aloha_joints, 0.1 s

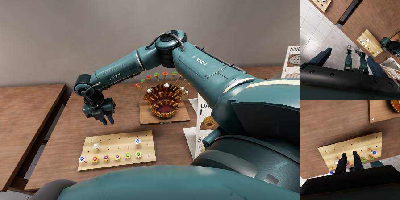R joints 90 19 -111 84 -86 76 -87, 468 -85 164, -8 -10 -99, -48 -87 13, 21. L joints 123 41 -97 92 -65 103 -128, 450 201 485, 0 0 -100, 0 -100 0, 110. Torso joints 458. Base. Head -36 46. Camera 95 -47 637, 57 -41 -72, -58 -81 0
[2.145, 0.723, -1.699, 1.609, -1.129, 1.805, -2.230, 1.00, 1.576, 0.325, -1.943, 1.474, -1.497, 1.328, -1.510, 0.19, 0.458, 0.000, 0.000, 0.000, -0.622, 0.798]

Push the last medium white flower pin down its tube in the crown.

[2.145, 0.723, -1.699, 1.609, -1.129, 1.805, -2.230, 1.00, 1.525, 0.254, -1.929, 1.481, -1.557, 1.235, -1.413, 0.19, 0.458, 0.000, 0.000, 0.000, -0.620, 0.796]
